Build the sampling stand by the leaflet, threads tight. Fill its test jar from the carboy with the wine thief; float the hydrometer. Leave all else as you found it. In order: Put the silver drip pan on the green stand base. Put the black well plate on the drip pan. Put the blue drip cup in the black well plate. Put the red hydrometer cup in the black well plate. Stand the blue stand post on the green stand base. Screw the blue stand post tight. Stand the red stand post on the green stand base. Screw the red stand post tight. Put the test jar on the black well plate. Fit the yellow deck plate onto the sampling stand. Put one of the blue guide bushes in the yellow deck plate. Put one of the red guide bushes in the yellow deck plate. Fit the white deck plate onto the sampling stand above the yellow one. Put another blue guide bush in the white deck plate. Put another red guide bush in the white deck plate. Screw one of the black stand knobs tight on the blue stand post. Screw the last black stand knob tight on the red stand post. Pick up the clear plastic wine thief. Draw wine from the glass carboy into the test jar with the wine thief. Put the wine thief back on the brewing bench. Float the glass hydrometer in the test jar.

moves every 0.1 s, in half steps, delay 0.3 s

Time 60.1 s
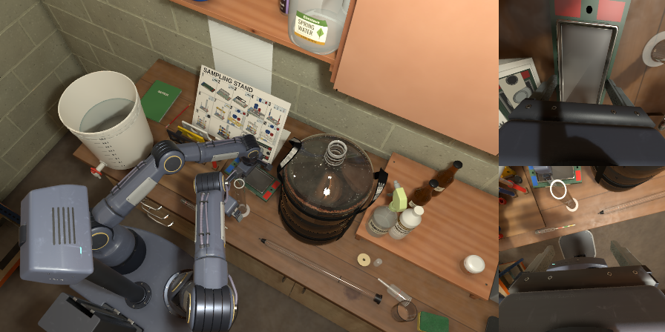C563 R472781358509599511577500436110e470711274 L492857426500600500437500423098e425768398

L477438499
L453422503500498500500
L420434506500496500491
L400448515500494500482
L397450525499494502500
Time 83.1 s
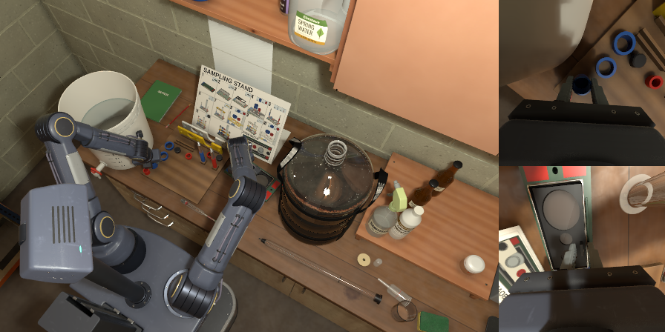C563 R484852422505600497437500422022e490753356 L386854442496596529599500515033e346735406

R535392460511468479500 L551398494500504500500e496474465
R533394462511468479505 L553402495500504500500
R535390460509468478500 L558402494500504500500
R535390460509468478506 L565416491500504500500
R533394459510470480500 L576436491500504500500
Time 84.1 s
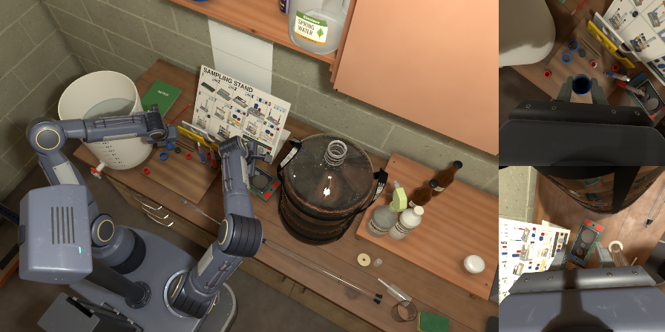C563 R500793403534590526491531405051e486718313 L415810439498596529600500509033e350722394

R513424411499454464500 L613494489501504498500
R512430406499454464509 L609500488501504498500
R512434403497452463500 L606510489501504498500e594542517
R509438404500454460517 L594528491503504499500e586546514
R507440403506458457500 L578550493501506498500
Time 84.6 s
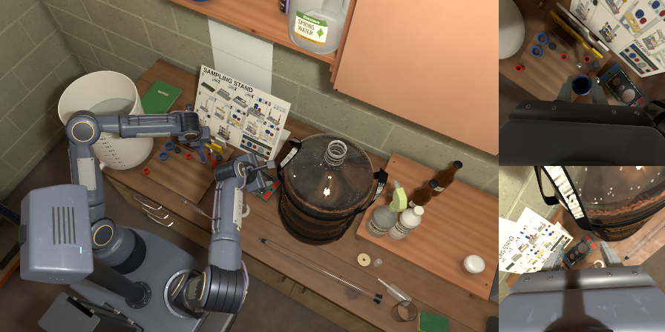C563 R506771383544578545536530412070e474712280 L446808436498596529600500506033e373731404

R507446407509464456513 L568574493501506498500
R504460429508472465500 L557588496501504498500
R503472450507480474503 L554598496500504500500
R501482468505488482500 L552602497500504500500e560570507
R498490480502494489500 L543590496501504498500
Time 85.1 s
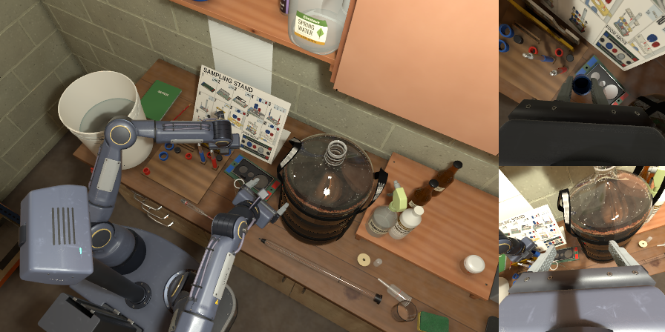C563 R508754357549557566576510436106e453722245 L471818434499596529600500501033e396743407

R498492489 L527572498
R496494495501498498500 L513552499501502498500
L503532499
R497498498 L498520499
R497498498 L497510498
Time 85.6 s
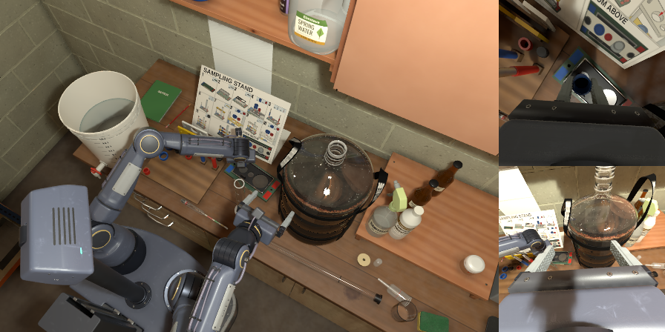C563 R509750349549547574583500445109e451732233 L484844433500596529600501498033e411760408

L496502500
L497500501
hold
L498498499
hold
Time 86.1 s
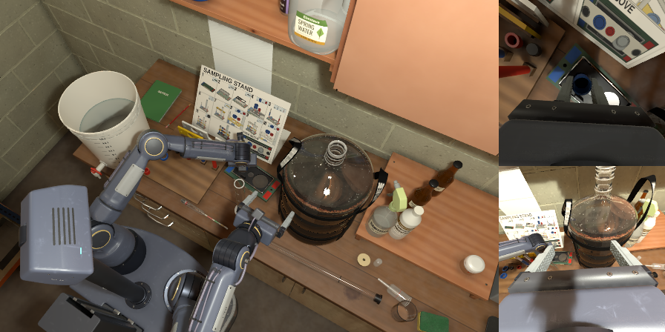C563 R509750348548547574584500445109e452732233 L484849433500596530600500498033e412762408

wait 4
R494498501 L496498500
L494498501
hold
hold
hold
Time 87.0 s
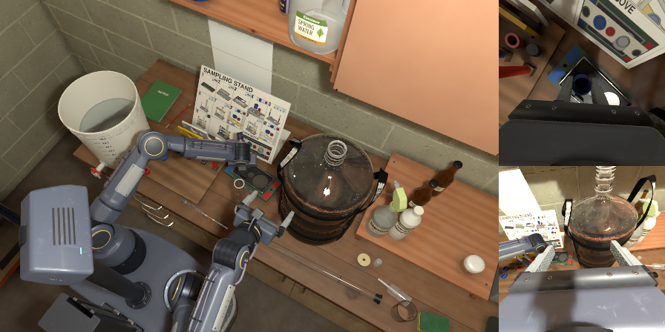C563 R509750349548547574584500445109e452732233 L484849433501596530600500498033e412762408

L496502500
L496506500
L496508500
L497508501
L497508501
L497508501
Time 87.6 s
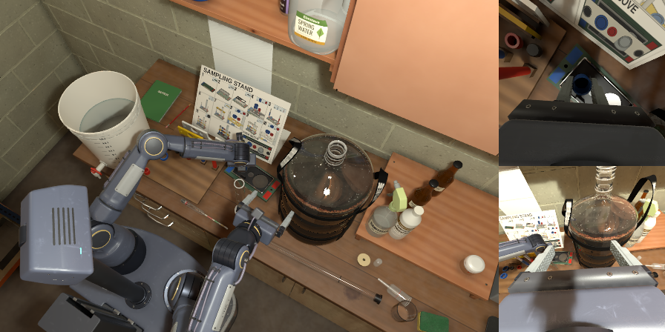C563 R509750349548547574584500445109e452732233 L484850433500596529600500498033e412763408

L497508498
hold
L498502499
hold
hold
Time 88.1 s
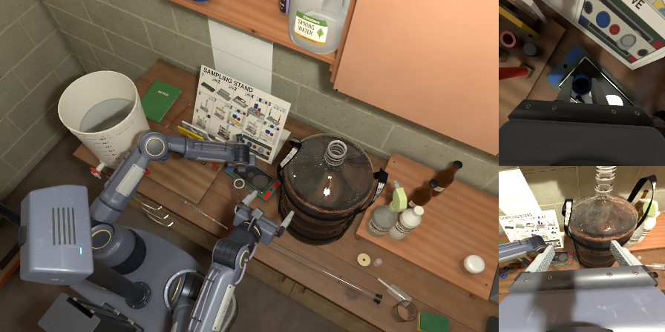C563 R509750349548547574584500445109e452732233 L484853433501596529600500498033e412764408

hold
L497498501500500500510
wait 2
L497498498
L491474499496504500500
L480430502491514499500e462468516
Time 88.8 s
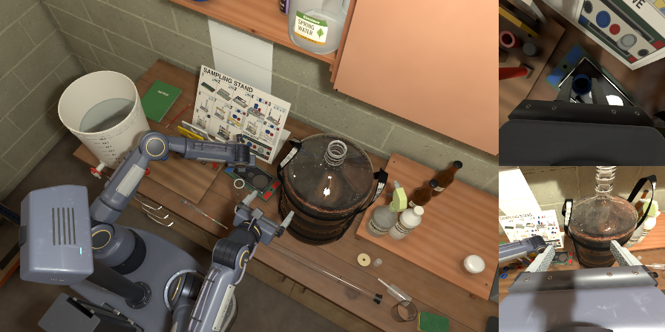C563 R509750349548547574584500445109e452732233 L484853433500596529600500498040e413764408

L458416495489520502500e442452518
L431438478490520508500e434448515
L409462464493516512500e433448509
L398480459498512515500e436448500
L393488460500508514497e437450495
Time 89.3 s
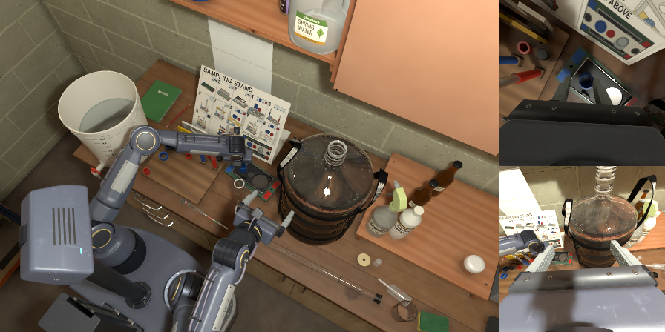C563 R509750349548547574584500445109e452732233 L479842433502597524599501489043e405757411

L389494473500504512500e436458497
L387498488498500511496e429464500
L386504504495498508500e423472501
L387508514493494503500e417476500
L386510516494490498500e413476492
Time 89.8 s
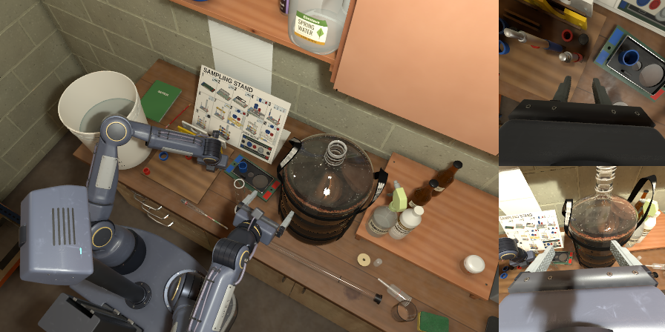C563 R509750349548547574584500445109e452732233 L452836424494597522597511478040e386743411

L387512511496488495500e411476484
L386514508497486493500e411476477
L387514507495484492497
L389514508495484492500
L389516508496484491500
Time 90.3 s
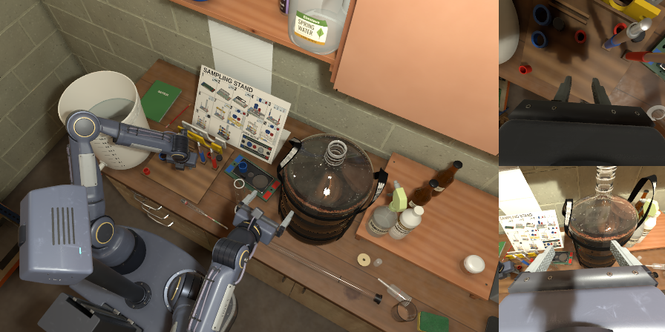C563 R509750349548547574584500445109e452732233 L422838427491598518598512484039e363736410

L389516508496484491500
L401514506497486493500
L424512504499488494500e456494472
L450512504498492496500
L475516503
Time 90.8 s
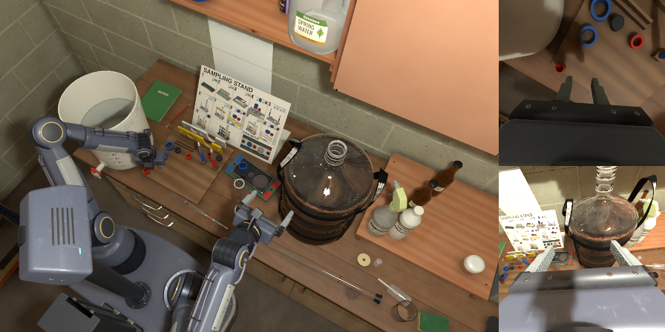C563 R509750349548547574584500445109e452732233 L391842430498599513600503499036e341729400

L493514503500500500500
L500508500
L501504498
hold
hold
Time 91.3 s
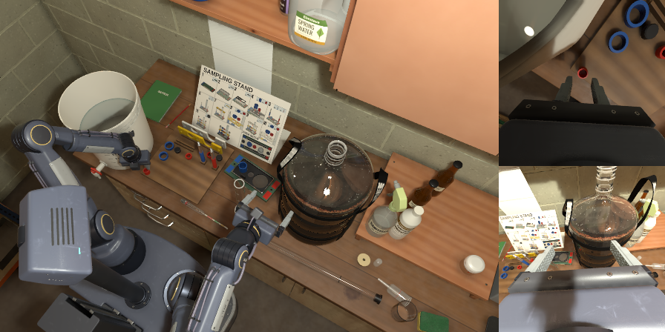C563 R509750349548547574584500445109e452732233 L379846431500599512600500504036e335730397

L500498500
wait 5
L501500498
hold
hold
hold
L500512500
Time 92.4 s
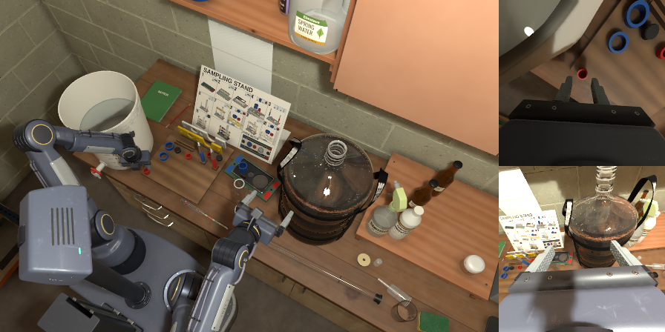C563 R509750349548547574584500445109e452732233 L380847431500599512600500504036e335730397

L501526503
L501536506
L501540506
L500534504
L499526502500500500464
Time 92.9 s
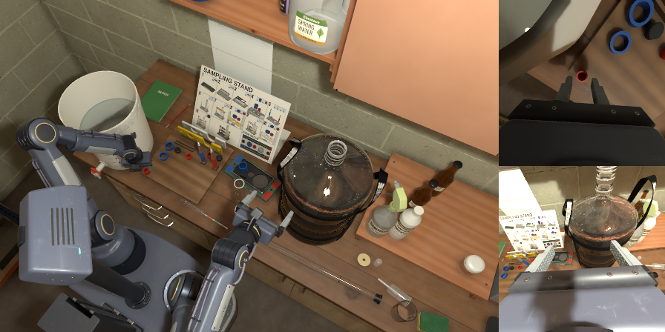C563 R509750349548547574584500445109e452732233 L380851431500599512600500504036e336732400

L500512500
L500504500502500501500
hold
hold
hold
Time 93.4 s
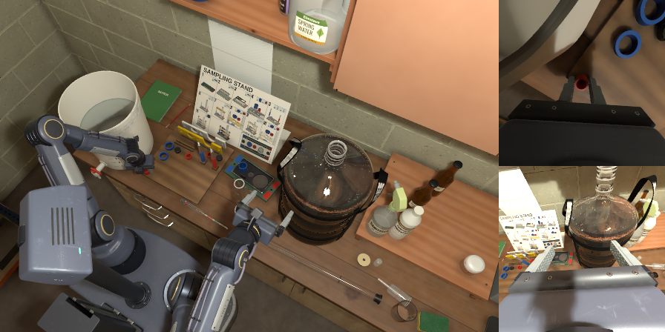C563 R509750349548547574584500445109e452732233 L380858433500599512600500504025e338737406

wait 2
L503470495
L510444488500504500500
L534440465500520500500
L561450444500536500500e509474478
L580456444500542500500e519486493
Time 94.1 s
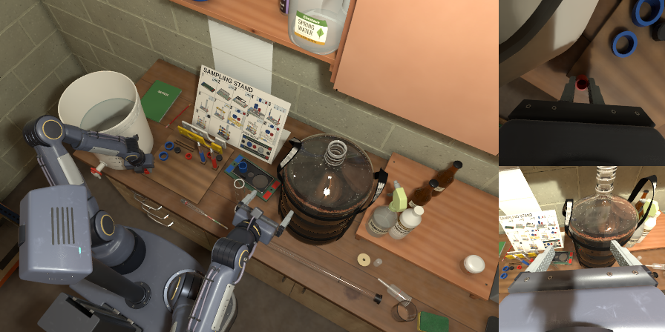C563 R509750349548547574584500445109e452732233 L381854432499599512600500504024e338735404

L592460456500542500500e526496507
L600464473498542499500
L607464485498544499500
L610466491500544500500
L610466494501542498500
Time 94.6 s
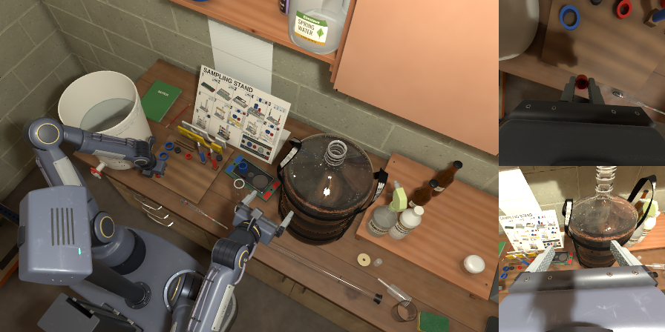C563 R509750349548547574584500445109e452732233 L400841420503599512596500470024e342729399

L608464495501542498500
L609464493500542500500e559530535
L609464493500542500500e564536533
L606466494501542498500
L603474494501542498500
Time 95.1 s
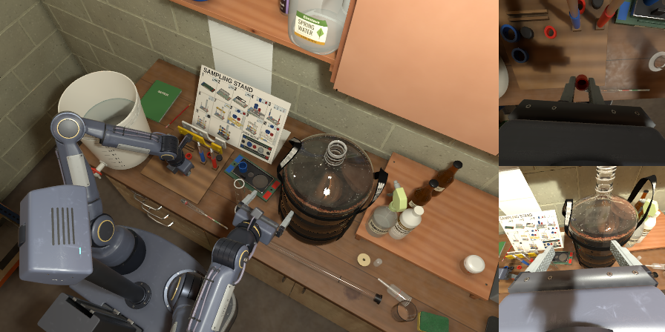C563 R509750349548547574584500445109e452732233 L430831418508599509575500434024e356734408

L603486499500544500500
L601508509500544500500
L594530517501542498500
L588548522501542498500e578572516
L586558526501542498500e578582511
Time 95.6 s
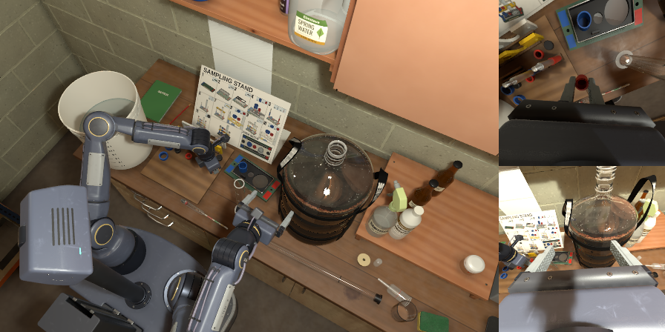C563 R509750349548547574584500445109e452732233 L460825417510599505542500409024e376744415

L584566527501542498500
L580564527502540497500
L561556520502530497500
L536550514501520498500
L516536508
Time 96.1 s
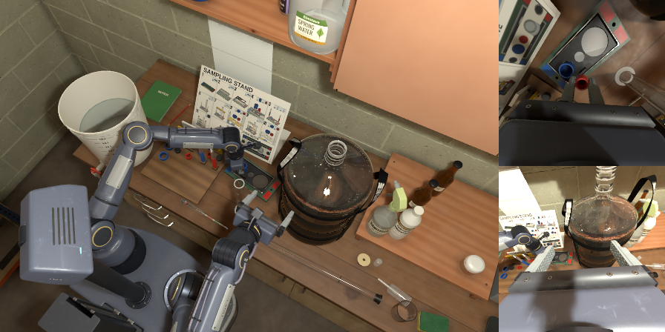C563 R509750349548547574584500445109e452732233 L484840423511599499503499400024e399764417

L502524504
L497512501501500498500
L497506501
hold
hold
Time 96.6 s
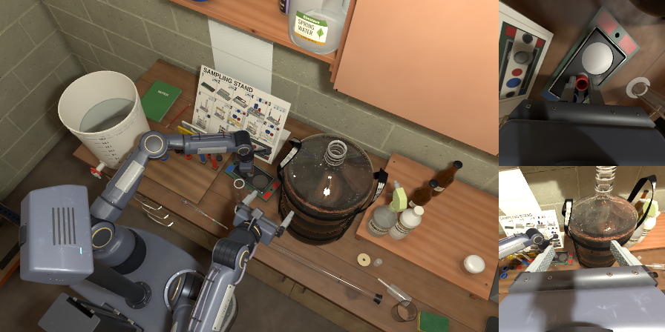C563 R509750349548547574584500445109e452732233 L492851426512599498491500400024e409776415

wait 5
L496498500
hold
hold
hold
L497502498
L495506497
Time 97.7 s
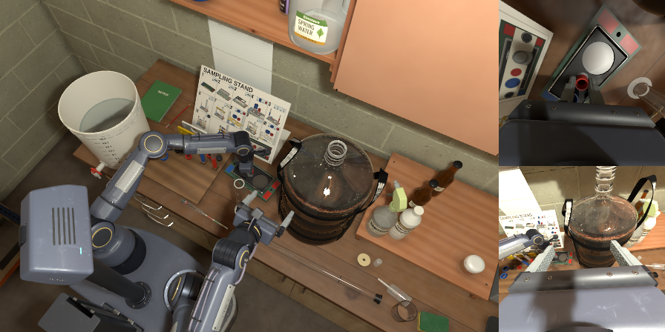C563 R509750349548547574584500445109e452732233 L492852426512599499491500400024e409776415

L497508498
L498508499
L498508499
L498508499
L498506499
L497506498
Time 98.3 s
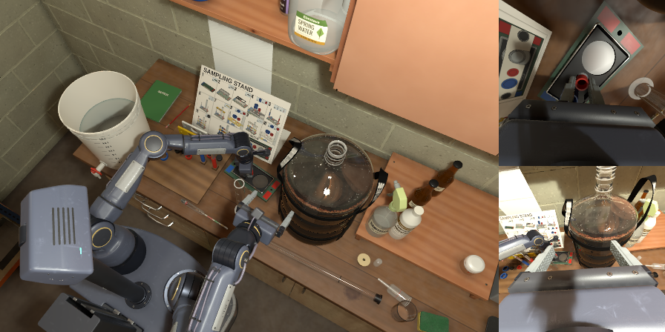C563 R509750349548547574584500445109e452732233 L492854425512599499491500400024e409777415

hold
L497500501
hold
hold
L496498500502500501510
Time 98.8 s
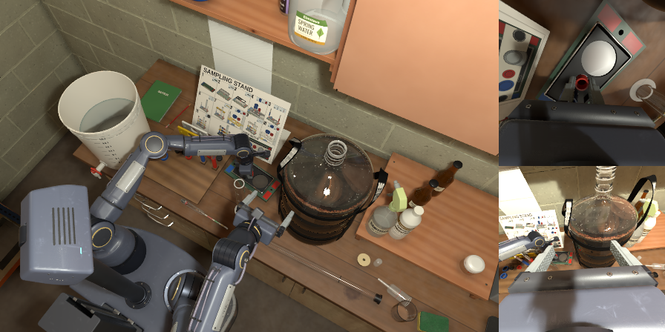C563 R509750349548547574584500445109e452732233 L492855425513599498491500400024e409778415

hold
hold
L498498499
hold
hold
L497490498
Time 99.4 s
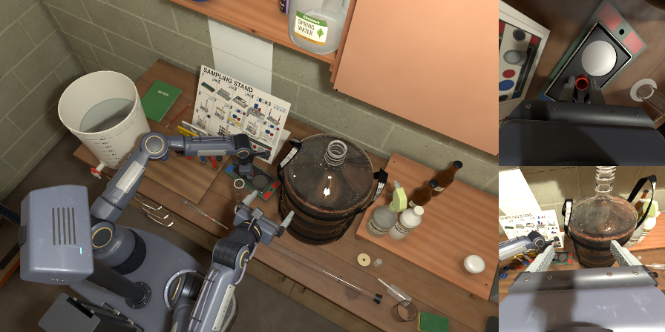C563 R509750349548547574584500445109e452732233 L491856425512599499491500400033e409778415

L493452500e486480503
L487410501e479458503
L483392501
L484392499
L486390500
